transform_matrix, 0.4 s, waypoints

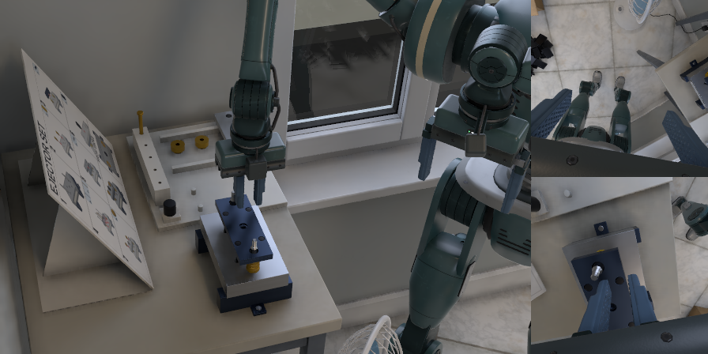R 333 -412 137, 2 1 -100, -75 66 -1, 22. L 386 -35 389, 0 0 -100, 0 -100 0, 110. Base. Camera 1318 185 1171, -66 -38 -65, -53 85 4
right matrix: -0.660 -0.751 0.020 0.333 -0.751 0.660 0.012 -0.412 -0.022 -0.007 -1.000 0.137; gripper: 0.022
left matrix: 1.000 0.001 0.000 0.386 0.001 -1.000 0.000 -0.035 0.000 0.000 -1.000 0.389; gripper: 0.110
base: 0.000 0.000 0.000

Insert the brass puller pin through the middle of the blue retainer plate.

right matrix: -0.660 -0.751 0.021 0.316 -0.751 0.660 0.011 -0.458 -0.022 -0.008 -1.000 0.184; gripper: 0.027
left matrix: 1.000 0.000 0.000 0.386 0.000 -1.000 0.000 -0.035 0.000 0.000 -1.000 0.389
